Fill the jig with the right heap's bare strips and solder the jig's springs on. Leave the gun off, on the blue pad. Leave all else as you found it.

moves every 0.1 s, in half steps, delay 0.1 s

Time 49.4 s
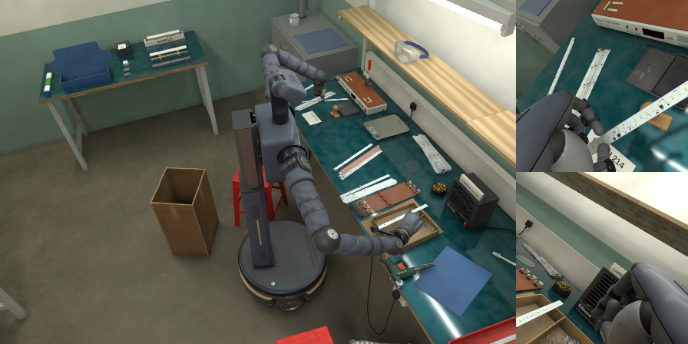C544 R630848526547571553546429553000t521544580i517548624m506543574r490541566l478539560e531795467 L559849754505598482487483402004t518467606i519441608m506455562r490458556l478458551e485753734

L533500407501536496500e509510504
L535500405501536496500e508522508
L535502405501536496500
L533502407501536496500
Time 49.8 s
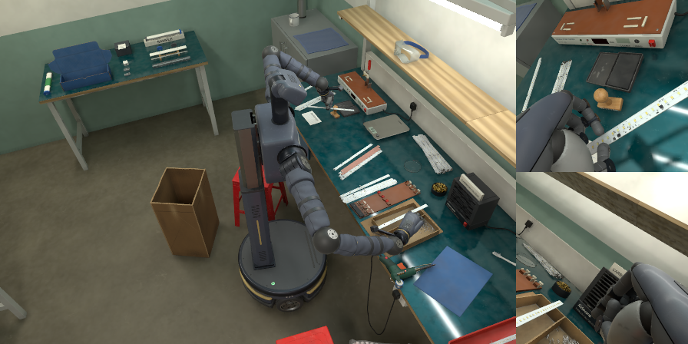C544 R630848525547571553546429553000t521544580i517548624m506543574r490541566l478539560e531795467 L566849733502598482461484409004t518467606i519441608m506455562r490458556l478458551e487756735

L532500411500536498500
L527500422500530498500
L522502437498524498500
L520502447498520498500e491648504
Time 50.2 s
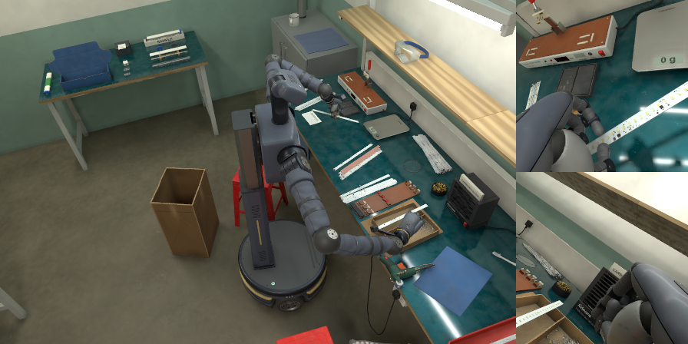C544 R630848526547571553546429553000t521544580i517548624m506543574r490541566l478539560e531796467 L573849715499599483440486422004t518467606i519441608m506455562r490458556l478458551e489770738

L522504437501524496500e498682489
L530504421501530496500e530658476
L535504407501536496500
L536506401503538497500
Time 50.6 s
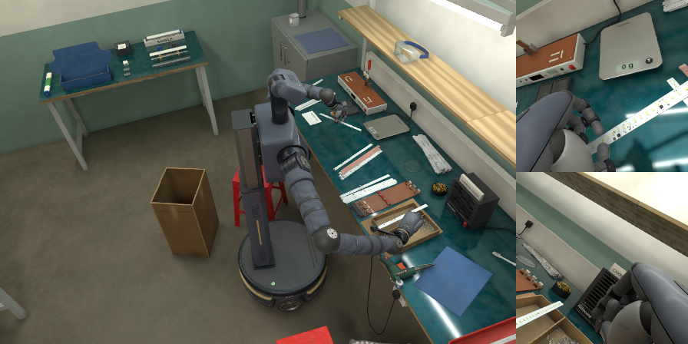C544 R630847526547571553546429553000t521544580i517548624m506543574r490541566l478539560e531795467 L578850700498599483425488435004t518467606i519441608m506455562r490458556l478458551e490803737

L533508407503536497500
L529506416501536496500
L527508424499538496500
L527510426500538498500
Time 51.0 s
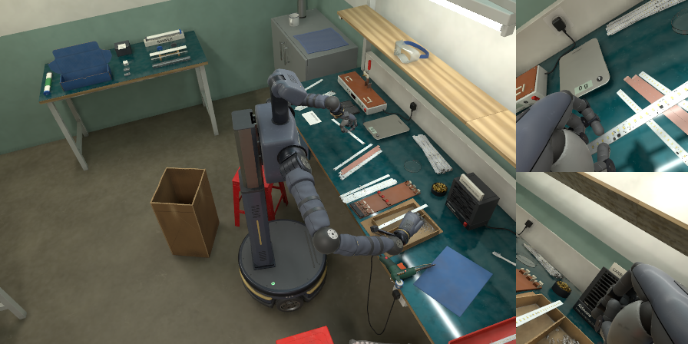C544 R630848526547571553546429553000t521544580i517548624m506543574r490541566l478539560e531795467 L585851681496599486409491459004t518467606i519441608m506455562r490458556l478458551e503820729

L527510426501536496500
L527508426501536496500
L525510426501538496500
L525510426501538496500
